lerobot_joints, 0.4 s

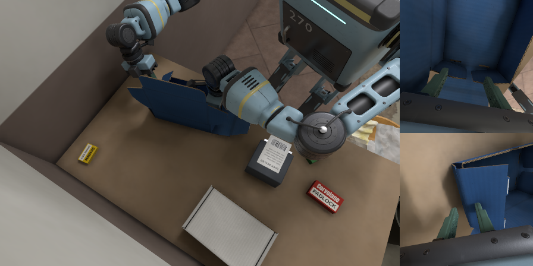R joints 76 36 -42 74 77 -97 -11, 569 -266 103, -6 38 -92, -57 75 35, 35. L joints 100 4 -93 90 -104 86 30, 429 -54 82, 1 0 -100, -83 -55 -1, 72. Torso joints 439. Base. Camera 694 263 818, -20 -34 -92, -81 59 -5
{"right_j1.pos": 76.1, "right_j2.pos": 36.4, "right_j3.pos": -42.0, "right_j4.pos": 74.0, "right_j5.pos": 77.5, "right_j6.pos": -96.7, "right_j7.pos": -10.5, "right_grip.pos": 31, "left_j1.pos": 99.7, "left_j2.pos": 4.3, "left_j3.pos": -92.9, "left_j4.pos": 89.7, "left_j5.pos": -103.5, "left_j6.pos": 86.4, "left_j7.pos": 29.7, "left_grip.pos": 65, "t1.pos": 439.4, "forward.pos": 0.0, "left.pos": 0.0, "turn_left.pos": 0.0}

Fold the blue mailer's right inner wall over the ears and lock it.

{"right_j1.pos": 71.8, "right_j2.pos": 35.7, "right_j3.pos": -41.1, "right_j4.pos": 76.2, "right_j5.pos": 79.1, "right_j6.pos": -94.4, "right_j7.pos": -9.4, "right_grip.pos": 31, "left_j1.pos": 98.6, "left_j2.pos": 4.0, "left_j3.pos": -93.9, "left_j4.pos": 89.2, "left_j5.pos": -104.6, "left_j6.pos": 85.1, "left_j7.pos": 30.1, "left_grip.pos": 67, "t1.pos": 438.4, "forward.pos": 0.0, "left.pos": 0.0, "turn_left.pos": 0.0}
